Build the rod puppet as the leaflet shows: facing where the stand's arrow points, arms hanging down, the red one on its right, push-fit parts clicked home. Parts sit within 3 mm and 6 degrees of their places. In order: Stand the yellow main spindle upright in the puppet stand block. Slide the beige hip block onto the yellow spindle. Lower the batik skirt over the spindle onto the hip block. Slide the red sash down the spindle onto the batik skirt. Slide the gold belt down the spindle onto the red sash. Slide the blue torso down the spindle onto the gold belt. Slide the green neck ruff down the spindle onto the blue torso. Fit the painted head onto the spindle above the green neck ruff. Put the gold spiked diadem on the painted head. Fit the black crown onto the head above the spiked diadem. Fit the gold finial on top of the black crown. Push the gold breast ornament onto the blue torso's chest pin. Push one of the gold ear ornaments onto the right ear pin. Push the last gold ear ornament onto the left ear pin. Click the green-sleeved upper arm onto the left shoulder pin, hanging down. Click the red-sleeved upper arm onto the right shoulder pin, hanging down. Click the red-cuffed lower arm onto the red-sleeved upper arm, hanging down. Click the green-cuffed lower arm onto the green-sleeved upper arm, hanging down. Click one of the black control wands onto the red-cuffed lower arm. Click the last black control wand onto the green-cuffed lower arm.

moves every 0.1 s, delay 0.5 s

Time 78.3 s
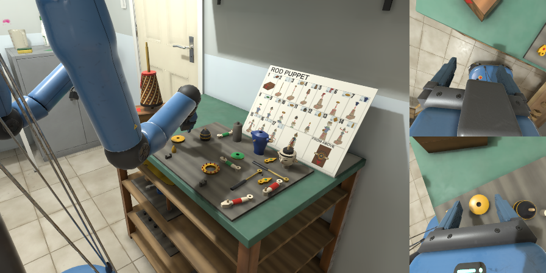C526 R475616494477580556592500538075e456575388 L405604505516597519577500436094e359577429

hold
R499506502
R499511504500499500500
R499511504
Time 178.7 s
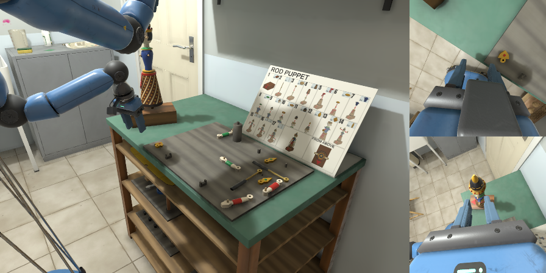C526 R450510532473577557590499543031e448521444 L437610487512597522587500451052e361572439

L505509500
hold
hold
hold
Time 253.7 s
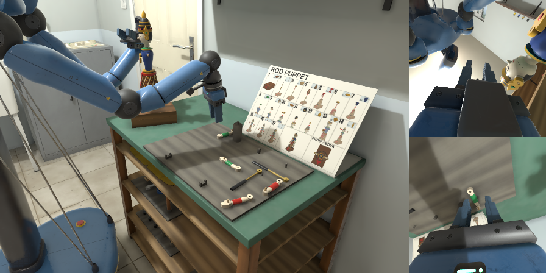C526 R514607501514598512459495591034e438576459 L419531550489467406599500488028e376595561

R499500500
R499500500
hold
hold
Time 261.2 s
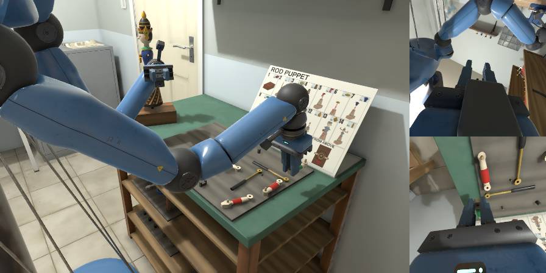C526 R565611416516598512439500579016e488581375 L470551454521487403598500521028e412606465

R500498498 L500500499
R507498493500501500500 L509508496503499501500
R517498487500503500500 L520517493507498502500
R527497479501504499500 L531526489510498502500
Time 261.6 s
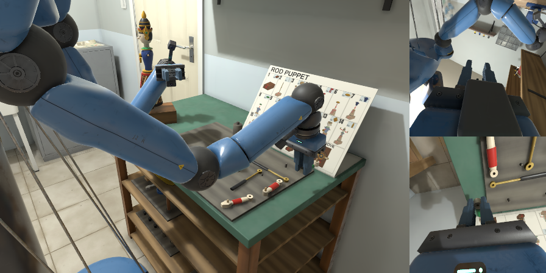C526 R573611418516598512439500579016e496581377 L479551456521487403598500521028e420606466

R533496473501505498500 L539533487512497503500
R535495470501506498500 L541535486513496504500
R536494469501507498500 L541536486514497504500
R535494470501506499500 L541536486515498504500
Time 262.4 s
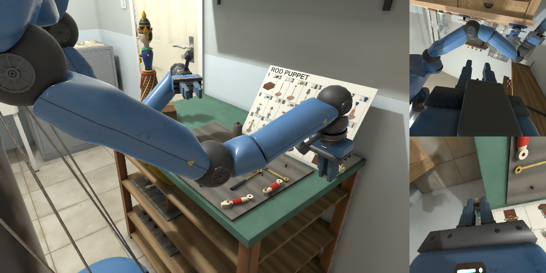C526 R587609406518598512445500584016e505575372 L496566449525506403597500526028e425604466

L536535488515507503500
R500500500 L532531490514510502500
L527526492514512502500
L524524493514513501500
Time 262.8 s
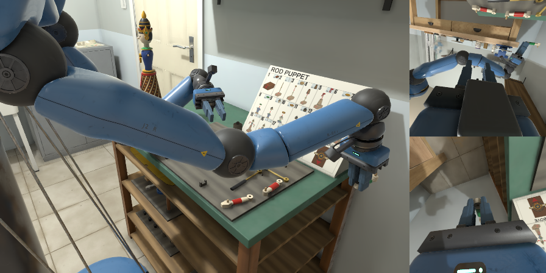C526 R601607394521597511452500588016e513565367 L514582443525528407597500526028e435601465

L521522494514513500500
L518519496514512499500
L516517498515512499500
L513514500515511498500
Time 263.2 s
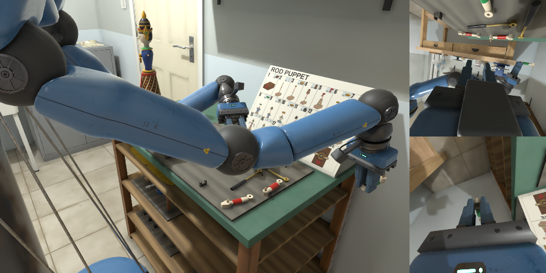C526 R603607392522597511453501588016e514564366 L529597437512548413599500514028e450594464

L510510501515511497500
L508508499514512497500
L506505497513513497500
L505503496512514496500
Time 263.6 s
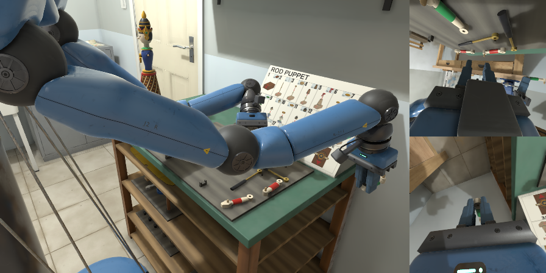C526 R603607392522597511453501588016e514564366 L539608434495565424600499493028e465582462

L505502496511515496500
L504501495510515496500
L504500495509515495500
L504499494509516494500
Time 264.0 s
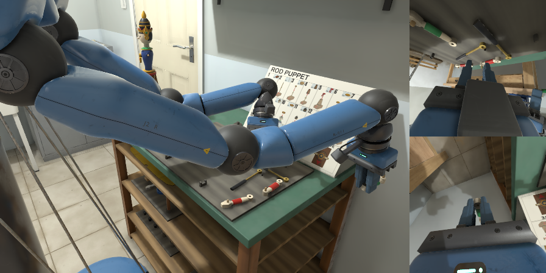C526 R603607392522597511453501588016e514564366 L544613434485580442597500475028e474573458

L504499494508516494500
L504499494507516494500
L504499494507516494500
L504499494507516494500
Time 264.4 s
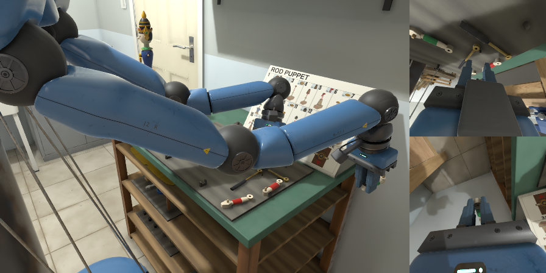C526 R603607392522597511453500588016e514564366 L546614432479589460589500454028e479566452

L504499494506517494500
L503499494504517494500
L503499495503517494500
L503499496503518495500
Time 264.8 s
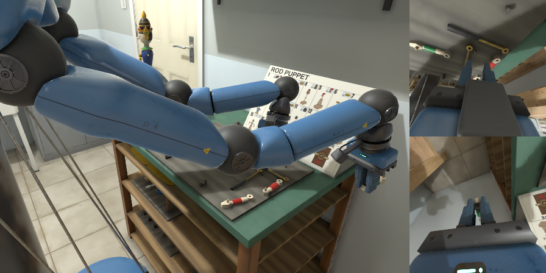C526 R603607392522597511453500588016e514564366 L548614430480595476574499433028e480564446

L503499497502518496500
L503499497502518496500
L502499496501518496500
L502499497500518497500
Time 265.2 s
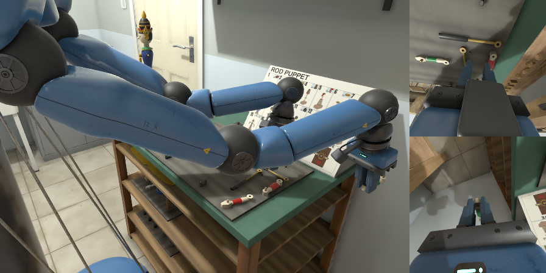C526 R603607392522597511453500588016e514564366 L550614427484598488557500418028e480564441

L502499498500519498500
L501499499501519499500
L501499499501518500500
L501499499500518500500
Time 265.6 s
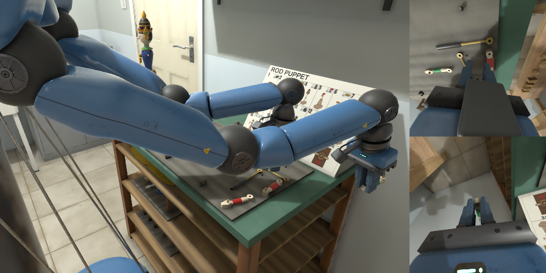C526 R603607392522597511453500588016e514564366 L551613426489599497529500404028e479565438

L501499499499519499500
L501499499500519499500
L501499499500518499500
L501499499500518499500
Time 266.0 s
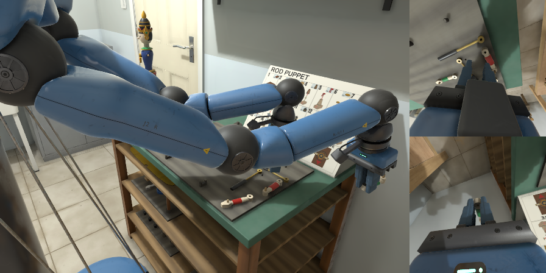C526 R603607392522597511453500588016e514564366 L552613425492600500501500400028e478566436

L501499499500519500500
L501499499500519500500
L501499499499518499500
L500500499499518499500
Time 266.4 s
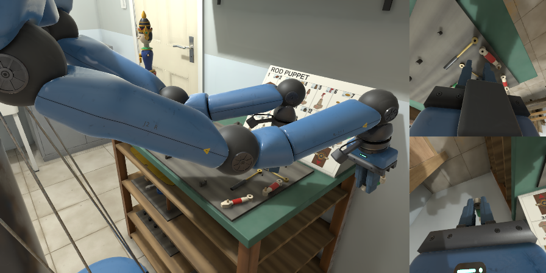C526 R603607392522597511453500588016e514564366 L553613424493600502472500404028e478565436

L501500499500518499500
L501499499500519500500
L501499499500519500500
L501499498499518499500
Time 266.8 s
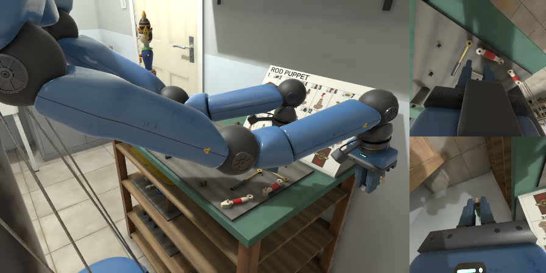C526 R603607392522597511453500588016e514564366 L553613424495600503446500416028e478565435

L501499498499518499500
L501499499500519500500
L500499499500519500506
L500499499499518500500
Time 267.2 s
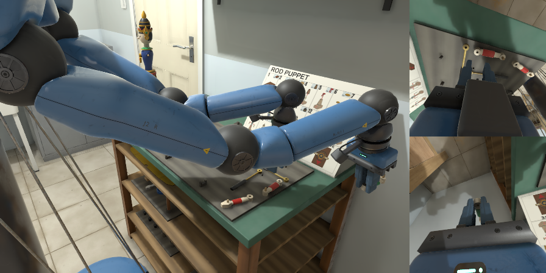C526 R603607392522597511453500588016e514564366 L554613423496600504424500435028e478566435

L501500498499518500500
L501500499500518500500
L501499499500519500500
L501499498499519500500
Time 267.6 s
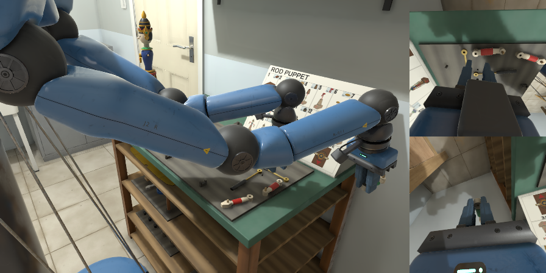C526 R603607392522597511453500588016e514564366 L554612423498600504409500459028e478566434

L501499498499518500500
L501499499499518500500
L501499499499519500500
L501499498500519500500
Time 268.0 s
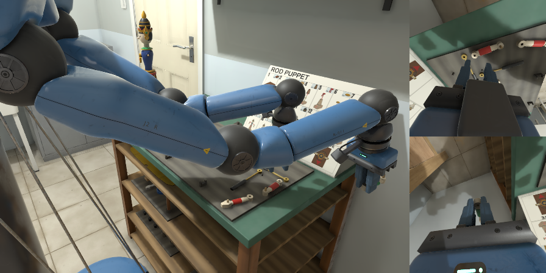C526 R603607392522597511453500588016e514564366 L555612422499600503401500487034e477566434

L501499498500518500500
L500499498499518500500
L500499499499518500500
L501499499500519500500
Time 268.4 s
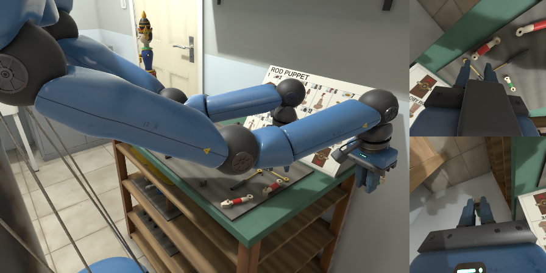C526 R603607392522597511453500588016e514564366 L555612421500600502401499512034e478566434

L501499499500518500500
L500499499499510500500
hold
L500500500500500500500
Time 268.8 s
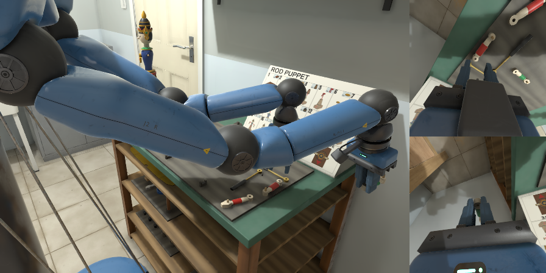C526 R603607392522597511453500588016e514564366 L556612421500600501410500543034e478566434

hold
hold
hold
hold
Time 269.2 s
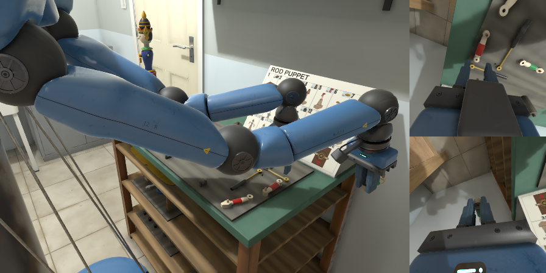C526 R603607392522597511453500588016e514564366 L556612420500600500423500563034e478565434

L500499500
hold
hold
L500500500
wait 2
L500502500500506500500
L500505499500512500500
L500511499500511500500
L500515499500507500500
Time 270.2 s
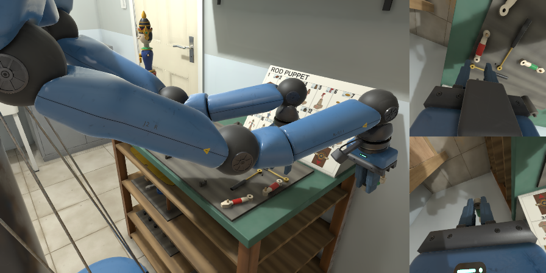C526 R603607392522597511453500588016e514564366 L556612420500600500423500563034e478565434

L500510500
hold
hold
hold
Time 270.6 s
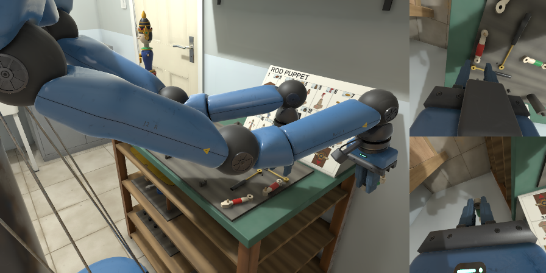C526 R603607392522597511453500588016e514564366 L556613420500600500430500572034e478565434

hold
hold
hold
hold
L499507500
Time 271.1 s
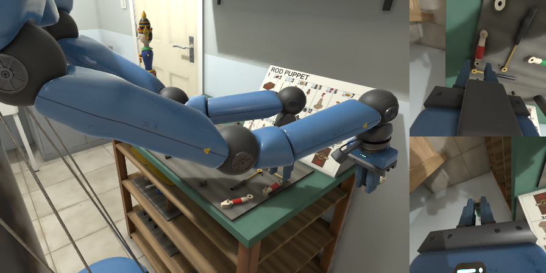C526 R603607392522597511453500588016e514564366 L556617420500600500433500574034e478566434

L498514500499501500500
L499514500
L499512500
L499510500
L499509499
L500505500
hold
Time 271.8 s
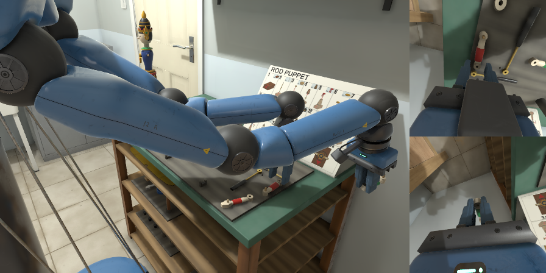C526 R603607392522597511453500588016e514564366 L556621420500600500434500575034e477566434

hold
L500499500500500500466
hold
hold
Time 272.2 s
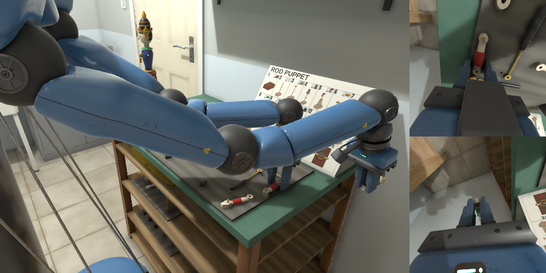C526 R603607392522597511453500588016e514564366 L556625420500600500434500575034e477567434

hold
hold
hold
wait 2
L499488500500499500500
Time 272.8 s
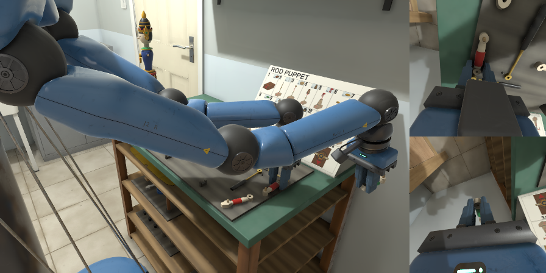C526 R603607392522597511453500588016e514564366 L556625420500600500434500575020e477567434

L499477500500498500500
L500479500500493500500
L500487501501488500500
L499494502501484499500
L499497502501482499500
L499498502501481499500
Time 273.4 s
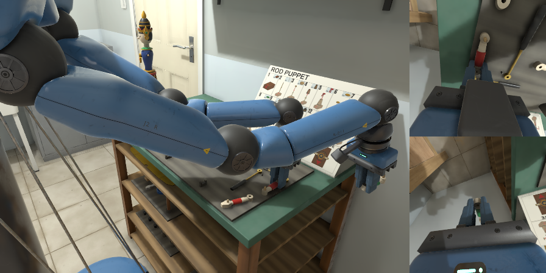C526 R603607392522597511453500588016e514564366 L556625420500600500434500575016e477567434

L499498502501481500500
L499499502502482500500
L499498502502482499500
L499498502501481499500
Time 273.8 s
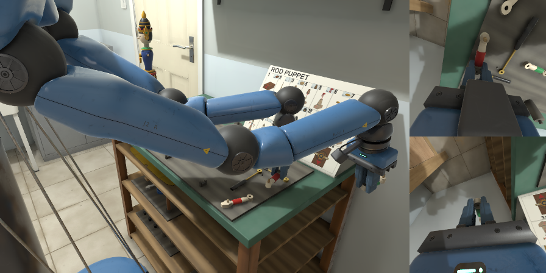C526 R603607392522597511453500588016e514564366 L556617420501600500422500562016e477567434

L499498502501481500500
L499498503501481500500
L499498502501482500500
L498498502501482500500
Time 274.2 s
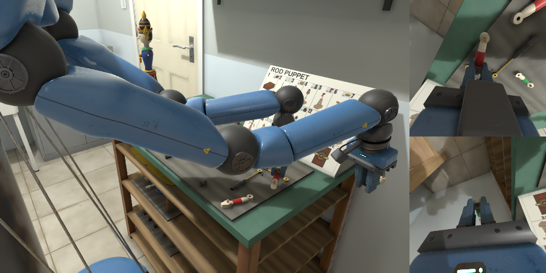C526 R603607392522597511453500588016e514564366 L556617421501600502409500540016e477568434

L498497502502481500500
L498498502502481501500
L499498502501482501500
L499499502501482500500
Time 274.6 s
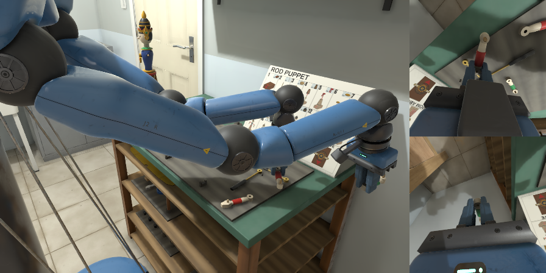C526 R603607392522597511453500588016e514564366 L555616422501600505400500509016e477568434

L498498502501481500500
L498498502501481501500
L498498502501482501500
L498498502501482501500
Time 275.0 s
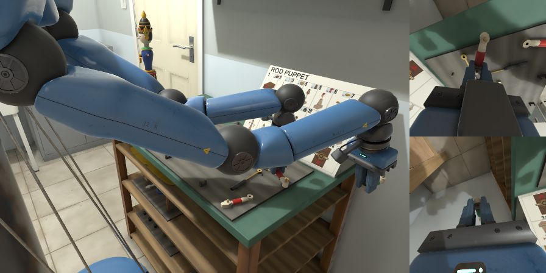C526 R603607392522597511453500588016e514564366 L555615423499600507402500480016e477566434

L499498502501481501500
L499498502501481501500
L498498502501481501500
L498498501501481501500
